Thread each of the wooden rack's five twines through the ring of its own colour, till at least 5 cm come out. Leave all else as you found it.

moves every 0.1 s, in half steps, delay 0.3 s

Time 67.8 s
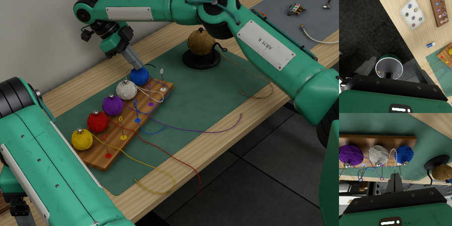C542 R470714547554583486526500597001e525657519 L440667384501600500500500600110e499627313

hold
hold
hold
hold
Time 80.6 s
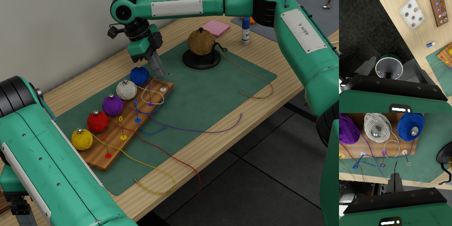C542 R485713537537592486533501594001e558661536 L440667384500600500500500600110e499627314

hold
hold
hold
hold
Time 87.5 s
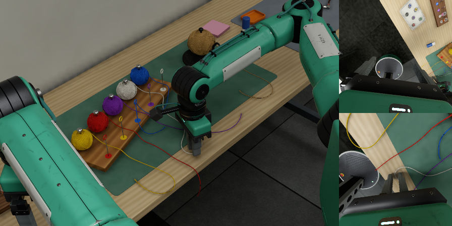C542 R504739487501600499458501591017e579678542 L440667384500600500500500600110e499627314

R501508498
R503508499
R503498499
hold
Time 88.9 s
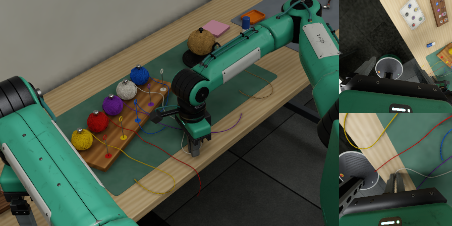C542 R504741487500600499458501591006e579678542 L440667384500600500500500600110e499627314

hold
hold
R503498499500500500497
hold
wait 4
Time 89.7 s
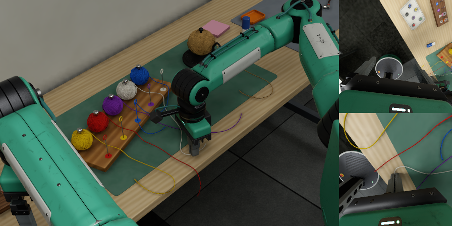C542 R504741487501600499458501591001e579678542 L440667384500600500500500600110e499627314

R498478512500508500500
R492456527500518500500
R488444539502526501500
R487444545502528501500
R480452557500532500500
R474462572500534500500
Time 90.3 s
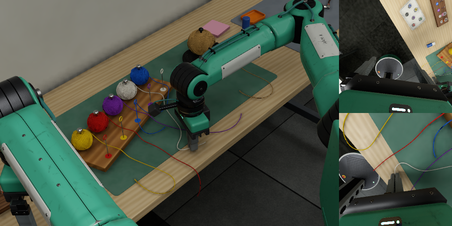C542 R503737490501600499464501593001e580679542 L440667384500600500500500600110e499627314

R471468582502538501500
R471468587502540501500
R468466587502540501500
R468468587502540501500
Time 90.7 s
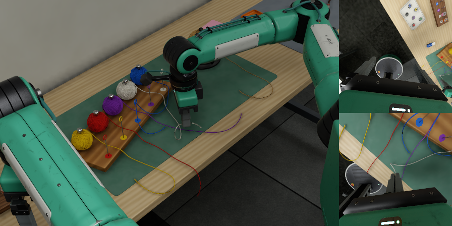C542 R499727503500600499486501599001e583679542 L440667384500600500500500600110e499627314

R470468584502538501500
R473470579503536499500
R470476563503528499500
R466484550502518501500
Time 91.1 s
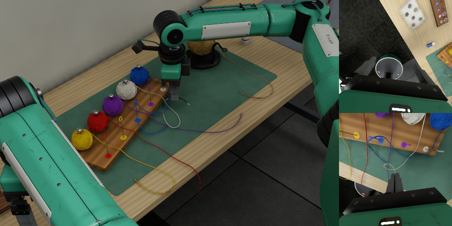C542 R492720522500600499516501599001e582679542 L440667384500600500500500600110e499627314

R460492535502508501500
R461496524e460474494
R475498512502500501500
hold
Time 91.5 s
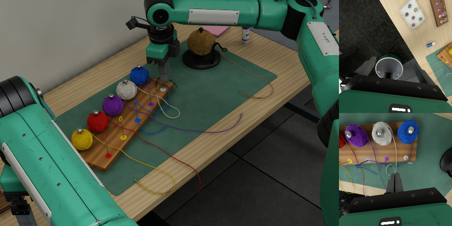C542 R486716536500600499536501593001e577676542 L440667384500600500500500600110e499627313

R501498498
hold
hold
hold
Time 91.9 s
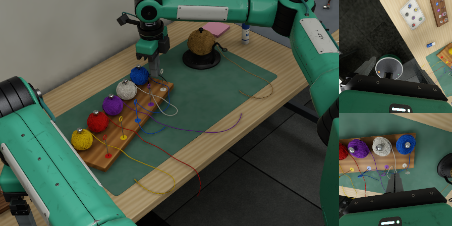C542 R480716540500600499537501593001e573673541 L440667384500600500500500600110e499627313

hold
R477498513
R449500527
R425502537e420462479
R412502543e404462470
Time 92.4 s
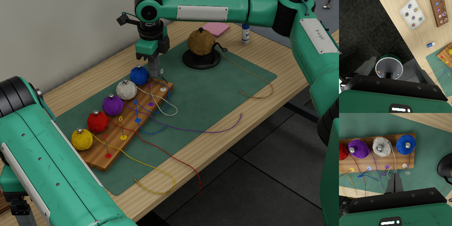C542 R480715540500600499537501593001e572673541 L440667384500600500500500600110e499627313

R411496547e397470464
R418500542e397480459
R433500534e410488460
R450500525502500501500
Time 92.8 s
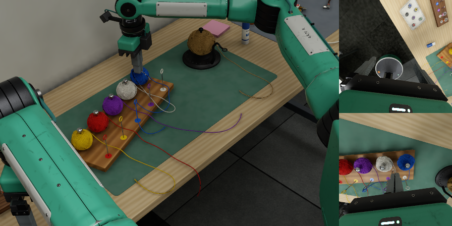C542 R463716549500600499537501593001e552665535 L440667384500600500500500600110e499627314

R478498511500498496500
R509496496496494486500
R545492477492488473500
R570490463489484462500
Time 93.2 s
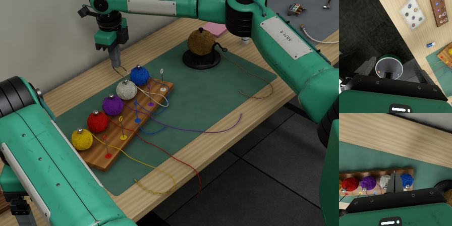C542 R450717556500600499537501593001e540663529 L440667384500600500500500600110e499627313

R580488457487484457500
R582490458488486459500e502498501
R572492464493492476500e526498514
R563492473e543502526
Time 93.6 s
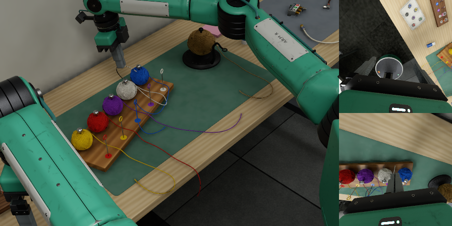C542 R457716552519598494530500595001e536663528 L440667384500600500500500600110e499627313

R556494476499500497500
R546494479
R526496487498500499500
R510496494
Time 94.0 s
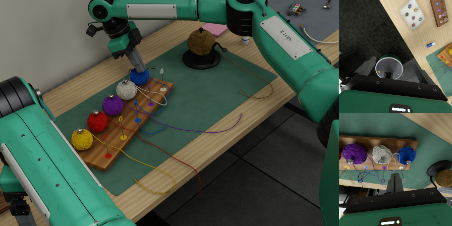C542 R473715545537592491524500597001e546664533 L440667384500600500500500600110e499627313

hold
hold
hold
hold
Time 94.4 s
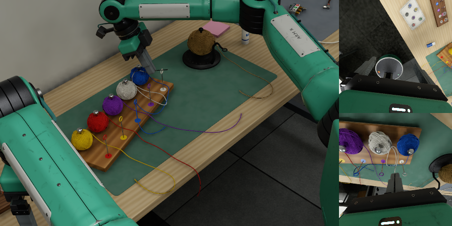C542 R478715543538592490523501597001e550664534 L440667384500600500500500600110e499627313

hold
R504496497
hold
hold
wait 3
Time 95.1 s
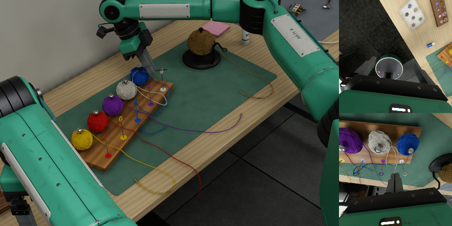C542 R478715543538592490524501597001e550664534 L440667384500600500500500600110e499627313

hold
hold
hold
hold
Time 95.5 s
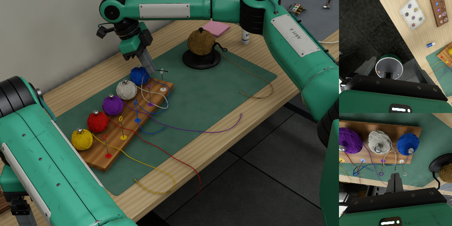C542 R478715543538592490524501597001e550664534 L440667384500600500500500600110e499627313

hold
hold
R507498495
R508498493
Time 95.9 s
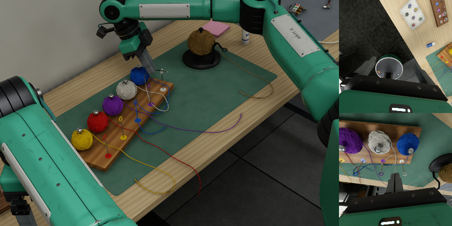C542 R478715543538592490524501597001e550664534 L440667384500600500500500600110e499627313

R507496495
hold
hold
hold
R485500506501492498500
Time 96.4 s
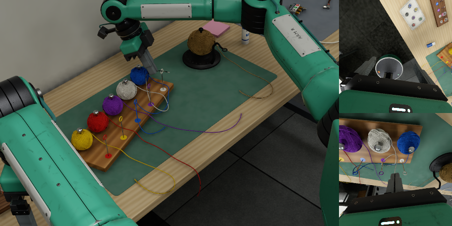C542 R479715542538592490524501597001e551665535 L440667384500600500500500600110e499627313

R468502517499484497500
R462504520499482497500
R466506520501482498500
R480512516500484500500
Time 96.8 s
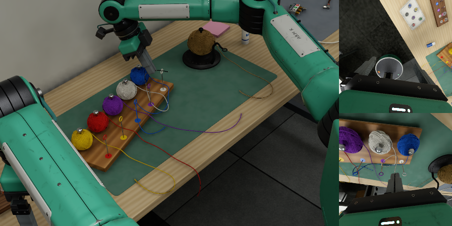C542 R477715543539592492520500598001e549664534 L440667384500600500500500600110e499627313

R493516512500486500500
R502512505502490501500
hold
hold
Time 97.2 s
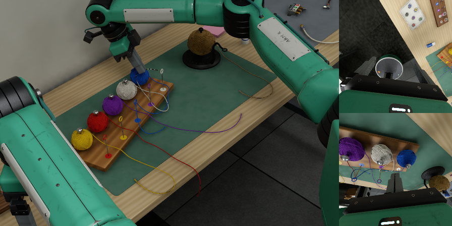C542 R471718548541591496508501600001e540664530 L440667384500600500500500600110e499627313

R503496499
hold
R506496497
R509496496
R514498496
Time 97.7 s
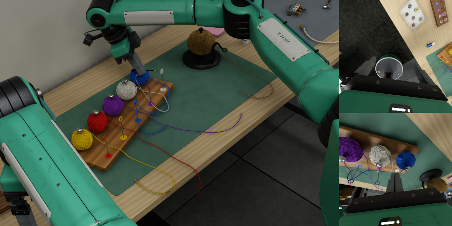C542 R471719548541591498504500600001e540664530 L440667384500600500500500600110e499627313

R514498496
R515498497499500502500e507496504
R515498497
R520500502501500507500
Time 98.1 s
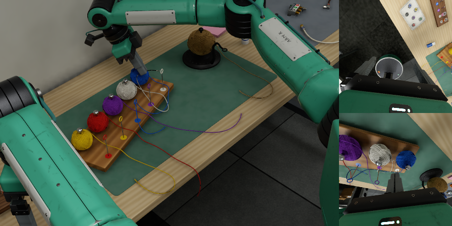C542 R472719548541591498504500600001e541665530 L440667384500600500500500600110e499627313

R521500503500500512500
R523498504500500516500
R522498501501500514500
R514498499500500509500
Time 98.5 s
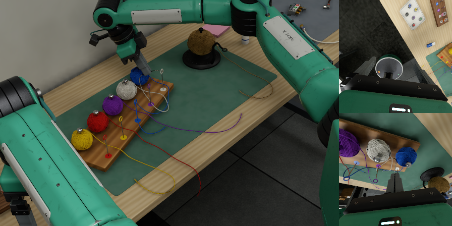C542 R475719548539592498504500600001e546664533 L440667384500600500500500600110e499627313

hold
hold
hold
R510498503500528491500
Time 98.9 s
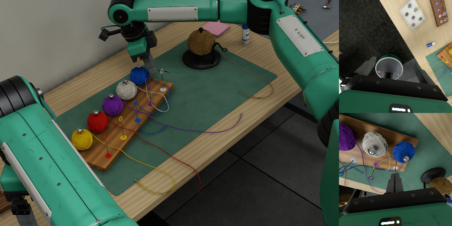C542 R479720549530595498504500600001e555666536 L440667384500600500500500600110e499627313

R518498505500550484500
R513498505498538487500
hold
hold
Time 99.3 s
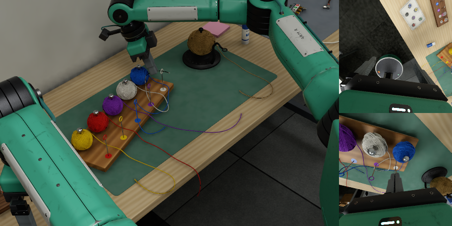C542 R479720549532595496512501599001e554667536 L440667384500600500500500600110e499627313

hold
R504498497
R504500497502500501516
R503502499
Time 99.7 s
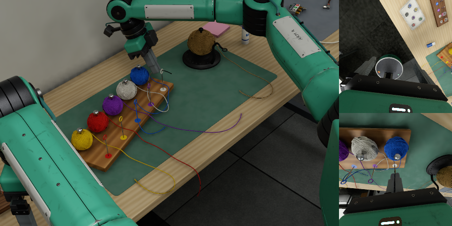C542 R481720550536593489528501596001e552667535 L440667384500600500500500600110e499627313

R501504498500500500521
hold
R505500496501500503500
R521504491506508515500
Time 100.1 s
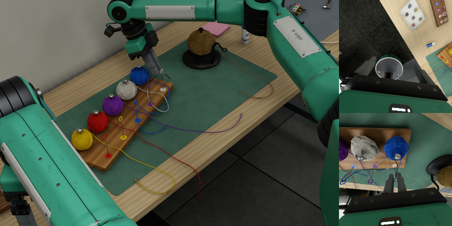C542 R481720550535593489528500596017e553667536 L440667384500600500500500600110e499627313

R535510485509516525500
R535508485510520531500
R525504488510518531500
R512500491507512520500
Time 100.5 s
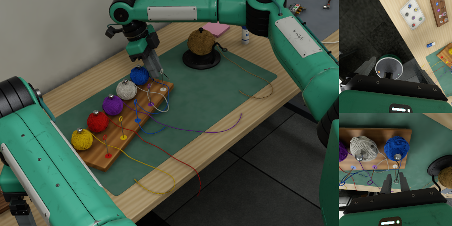C542 R482722549532594490530500595022e557668537 L440667384501600500500500600110e499627313

hold
hold
R503498499498500499478
hold
